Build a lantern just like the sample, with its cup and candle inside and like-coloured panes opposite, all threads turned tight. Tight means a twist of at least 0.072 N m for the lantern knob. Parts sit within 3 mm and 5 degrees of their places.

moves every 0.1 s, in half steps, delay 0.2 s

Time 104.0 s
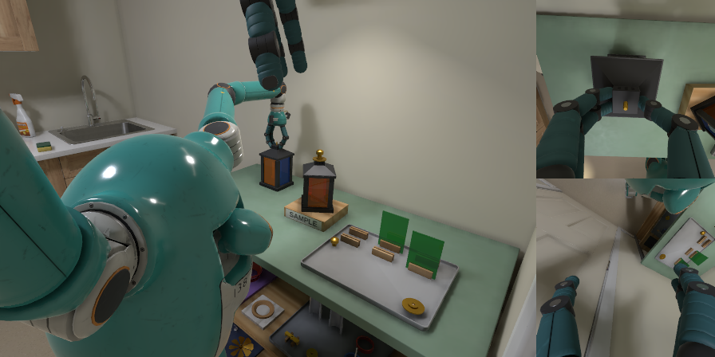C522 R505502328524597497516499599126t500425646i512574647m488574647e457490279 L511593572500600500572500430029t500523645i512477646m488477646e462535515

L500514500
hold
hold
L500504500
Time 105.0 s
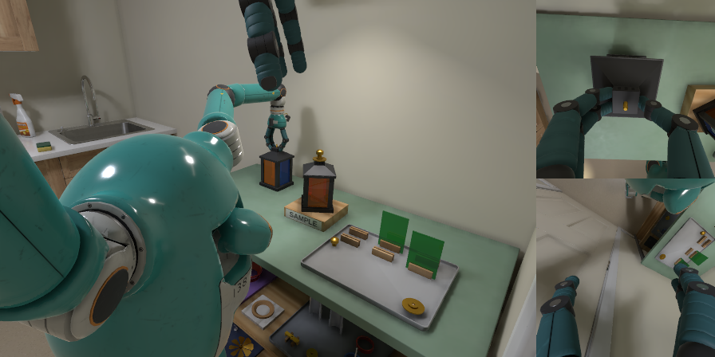C522 R504503328524597497516499599126t500425646i512574647m488574647e457490279 L511595572501600500572499430029t500523645i512477646m488477646e462536516

hold
hold
hold
hold
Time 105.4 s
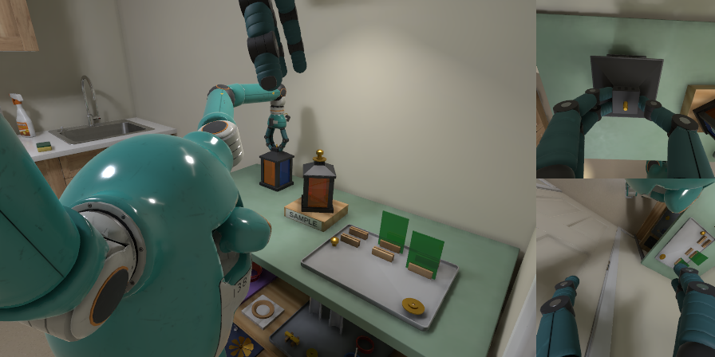C522 R504503328524597497516499599126t500425646i512574647m488574647e457490279 L511595572501600500572499430029t500523645i512477646m488477646e462536516

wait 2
Lt500482493i500515495m500515495
L500502500t500495499i500504499m500505499
L500500500t500501500i500499500m500499500
Lt500502500i500498500m500498500
Lt500503500i500497500m500497500
L500496500t500504500i500496500m500496500
L502472497t500513500i500488500m500488500
L509448492t500517500i500484500m500484500
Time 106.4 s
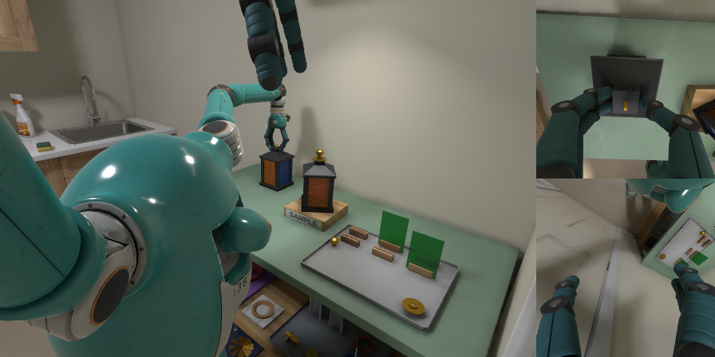C522 R504502328524597497516499599126t500425646i512574647m488574647e457490279 L511595572500600500572499430036t500527645i512474646m488474647e462536516

L539444471500504500500
L567452450500508500500m500492500
L584462437500510500500
L586470434500510500500
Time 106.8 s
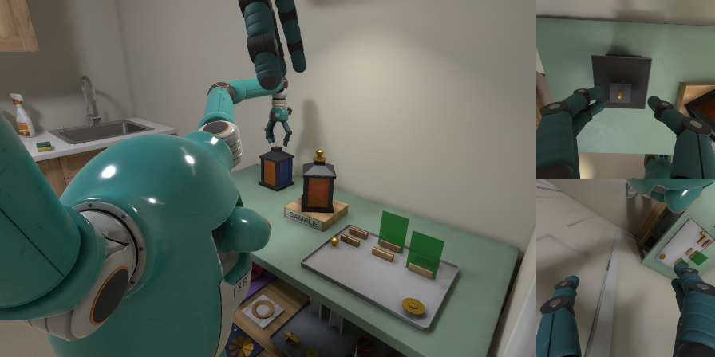C522 R504502328524597497516499599126t500425646i512574647m488574647e457490279 L517585568501600500570499429067t500543646i512459646m488459647e464533515

L585474431500510500500e542500501
L582478429500510500500
L579482427500510500500
L575484421498510499500
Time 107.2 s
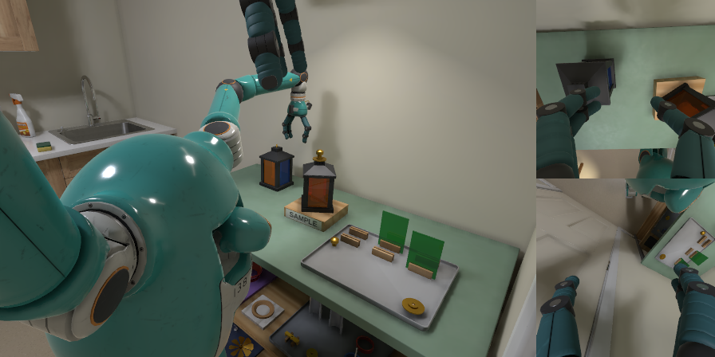C522 R505503328524597497516499599126t500425646i512574647m488574647e457491279 L535578553500600500564500424070t500544645i512458646m488457647e473532515

L573490415498512499500
L570494412500512500500
L565498411500512500500
L560502408499512502500
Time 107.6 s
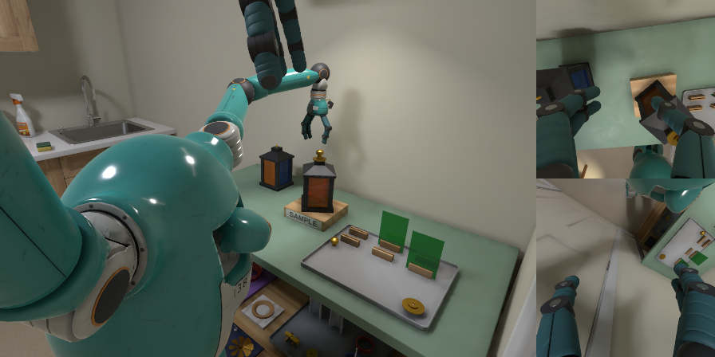C522 R504502328524597497516499599126t500425646i512574647m488574647e457491279 L552575535501600500558500418070t500544645i512457646m488457647e482531514

L556508404499512502500
L551512401498512499500
L546516400498512499500
L542518399500512500500
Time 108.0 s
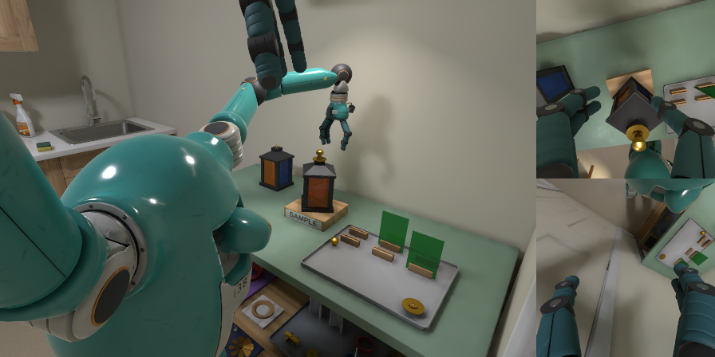C522 R504502328524597497516499599126t500425646i512574647m488574647e457491279 L565576514500600500550500413070t500544645i512457646m488457647e492530512

L536522397500512500500e544492480
L531522404498510499500
L520512440498506499500
hold
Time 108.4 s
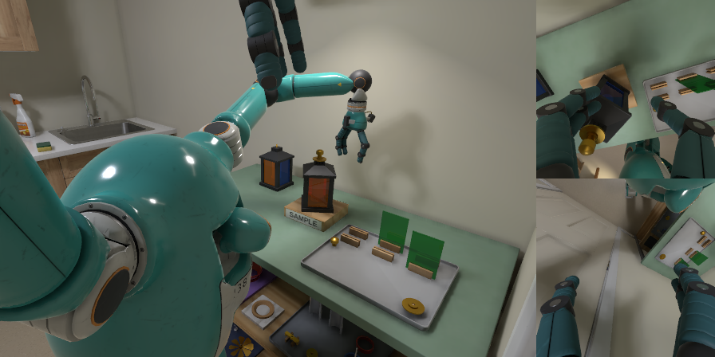C522 R504502328524597497516499599126t500425646i512574647m488574647e457490279 L573580492500600500542500409070t500544645i512457646m488457647e502529508

hold
L499500502
L502502494500502500500
L512512457500506500500
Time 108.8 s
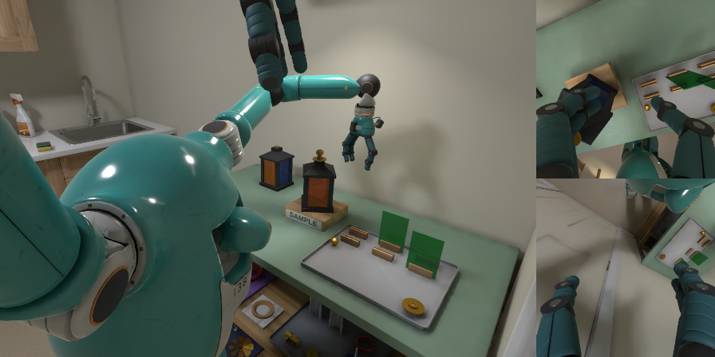C522 R504502328524597497516499599126t500425646i512574647m488574647e457490279 L575582487500600500541500409070t500544645i512457646m488457647e503529507

L525524416500510500500
L526532397500510500500
L523532395500512500500
L520532395500512500500
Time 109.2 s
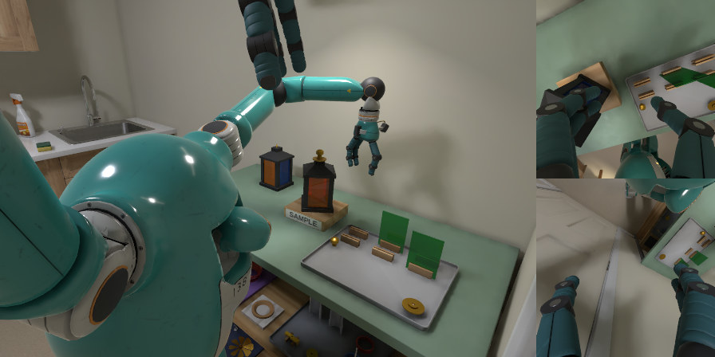C522 R504502328524597497516499599126t500425646i512574647m488574647e457490279 L578585475500600500536500407070t500544645i512457646m488457647e511530503

L519534397500510500500e556500457
L516538395500510500500
L514538396498512499500
L512540397498512499500
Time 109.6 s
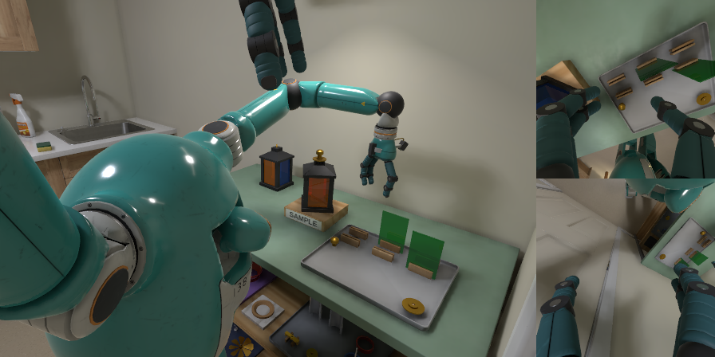C522 R504502328524597497516499599126t500425646i512574647m488574647e457490279 L583593452499600500528501404070t500544645i512457646m488457647e524530494

L509540397498510499500
L508542399500510500500
L506544398500512500500e550514432
L503544398498512499500
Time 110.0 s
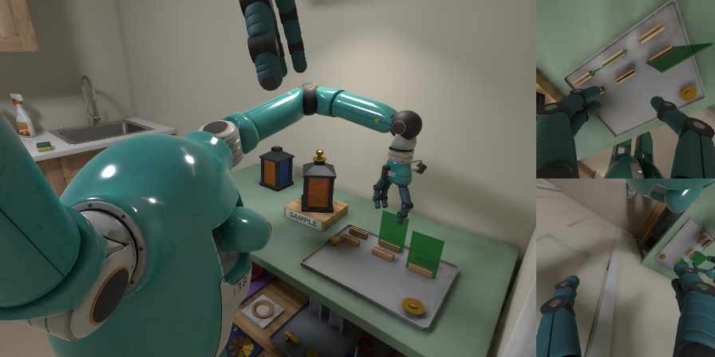C522 R504502328524597497516499599126t500425646i512574647m488574647e457490279 L585602429500600500520500402070t500544645i512457646m488457647e536534482

L502544400498510499500
L499548400500510500500
L499546400500510500500
L498542409498508499500
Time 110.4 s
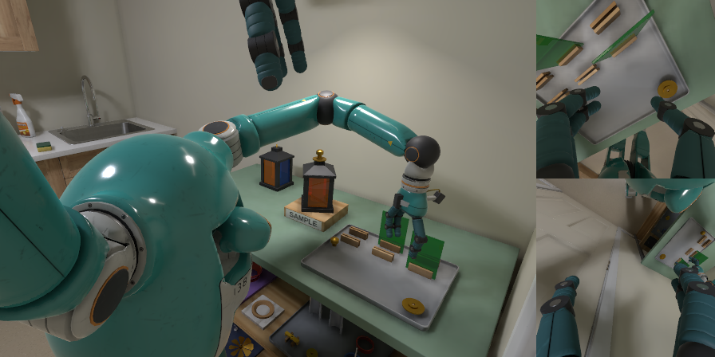C522 R504502328524597497516499599126t500425646i512574647m488574647e457490279 L586611407500600500512500401070t500544645i512457646m488457647e546539465

L497536423498506499500
L497528443500506500500
L500518463
L500508483498502499500
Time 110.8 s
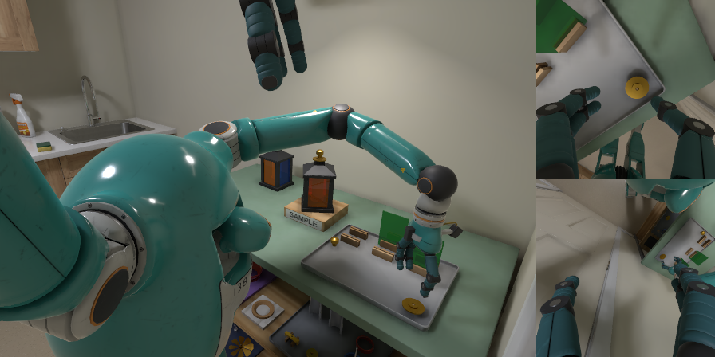C522 R504502328524597497516499599126t500425646i512574647m488574647e457490279 L585620388499600500506500400070t500544645i512457646m488457647e550545451

L501502496
L500500500
hold
hold
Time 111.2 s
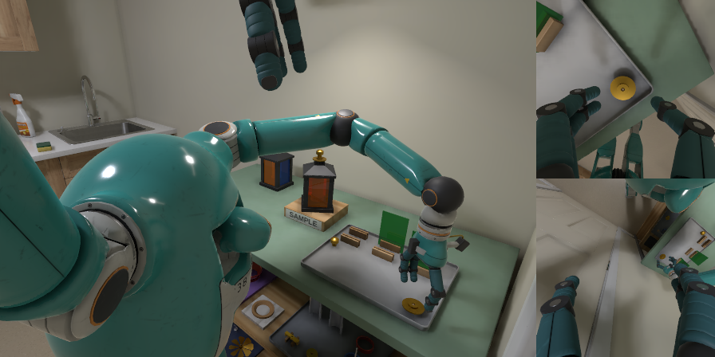C522 R504502328524597497516499599126t500425646i512574647m488574647e457490279 L585622385500600500505500400070t500544645i512457646m488457647e551546449

L499516504t500495500i500505500m500505500
L500532507e502508501
L498542506t500495500i500505500m500505500
L499540502t500495500i500505500m500505500
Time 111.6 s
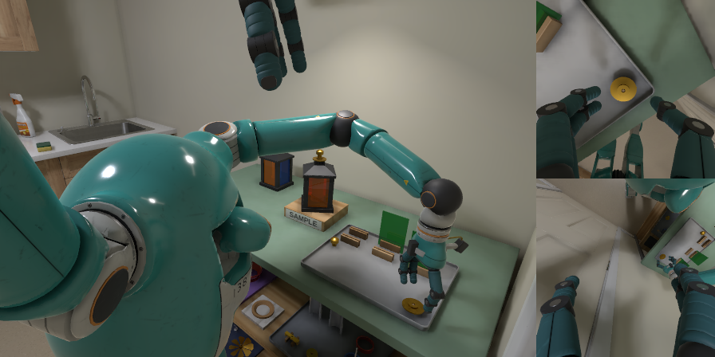C522 R504503328524597497516499599126t500425646i512574647m488574647e457490279 L585625386500600500505500400064t500541645i512460646m488460647e551547449

L500534500t500495500i500505500m500505500
L500526500501500498500t500495500i500505500m500505500
L499514502t500495500i500505500m500505500
Lt500495500i500505500m500505500
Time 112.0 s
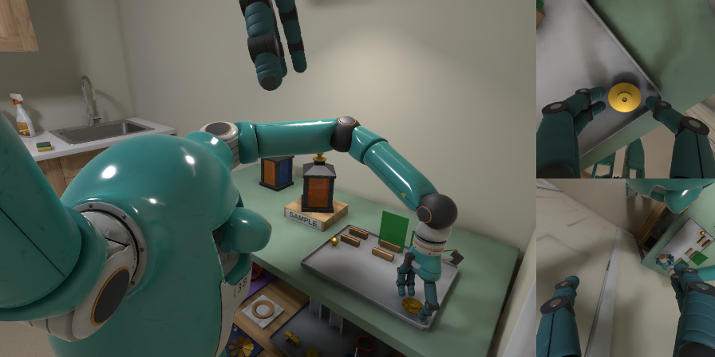C522 R504502328524597497516499599126t500425646i512574647m488574647e457490279 L585633386500600500505500400053t500535646i512466646m488466647e551551448

Lt500495500i500505500m500505500
Lt500495500i500505500m500506500
Lt500495500i500505500m500506500
Lt500499500i500501500m500501500
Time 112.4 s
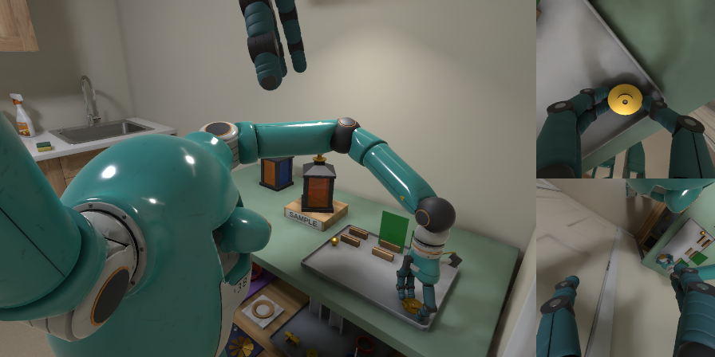C522 R504502328524597497516499599126t500425646i512574647m488574647e457490279 L585633386500600500505500400041t500530646i512471647m488472647e551551448

Lt500496499i500502499m500503499
Lt500492498i500505499m500505498
Lt500491498i500506499m500506498
L500498500t500491498i500507499m500506499
L500486500
L500470500
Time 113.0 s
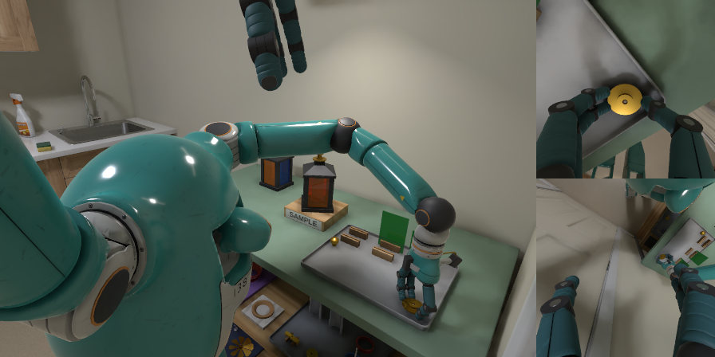C522 R504503328524597497516499599126t500425646i512574647m488574647e457490279 L585633386500600500505500400040t500529646i512471647m488472647e551551448

L501454498m500507499
L500446500
L500446500
L500458500
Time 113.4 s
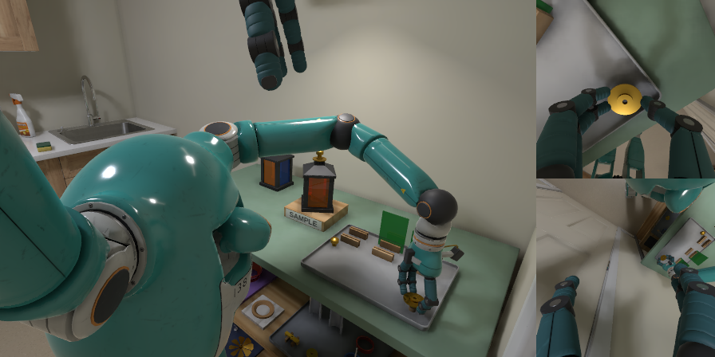C522 R504502328524597497516499599126t500425646i512574647m488574647e457490279 L585626386500600500505500400040t500529646i512472647m488472647e551546450

L501476498
L500492500
hold
L500500500
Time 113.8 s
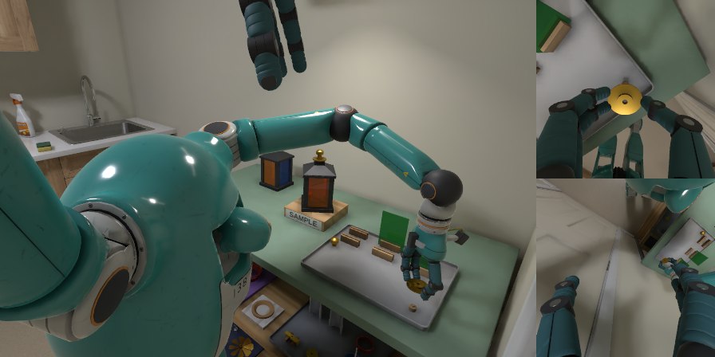C522 R504503328524597497516499599126t500425646i512574647m488574647e457490279 L585618386500600500505500400040t500529646i512472647m488472647e550543450

L500498503
L499490522500498500500
L500480544500496500500
L502468571500494500500
L502460588500492500500
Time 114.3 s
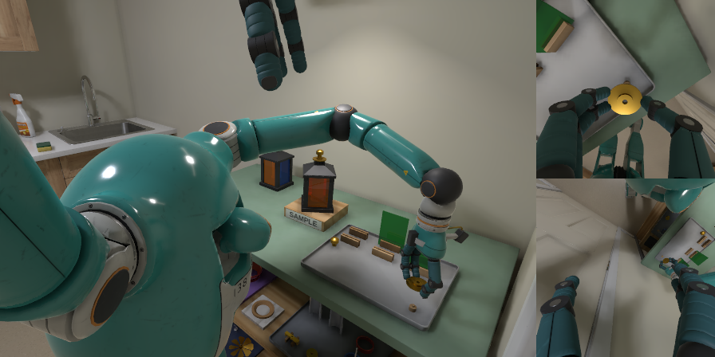C522 R505503328524597497516499599126t500425646i512574647m488574647e457490279 L585617389500600501506501400040t500529646i512472647m488472647e549542455

L500458597500490500500
L499458599500490500500e463472574
L498458598500490500500e458472571
L496458596500490503500e456478567
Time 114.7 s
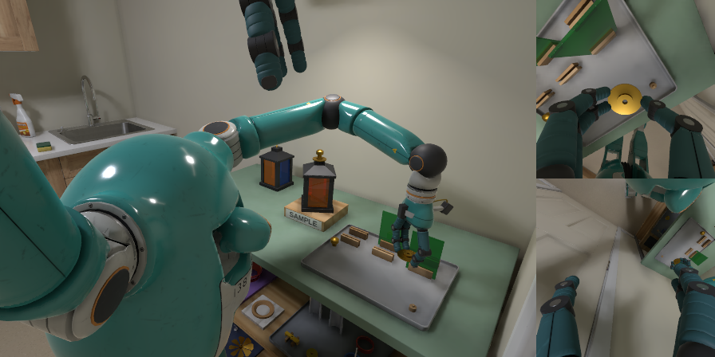C522 R504502328524597497516499599126t500425646i512574647m488574647e457490279 L585608408501600500512500401040t500529646i512472647m488472647e542536472

L495460598500488503500e453482564
L494462600500488500500
L491462600501490498500
L489464599502490501500
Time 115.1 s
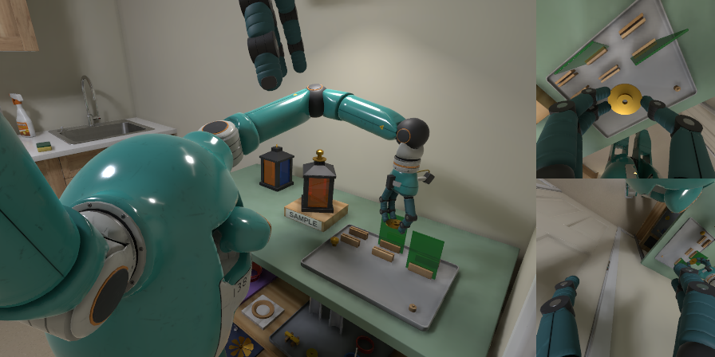C522 R505503328524597497516499599126t500425646i512574647m488574647e457490279 L584599430500600500520500402040t500529646i512472647m488472647e531532486

L486462599502490501500
L486464599502490501500
L482466599500488500500
L479468599500488500500
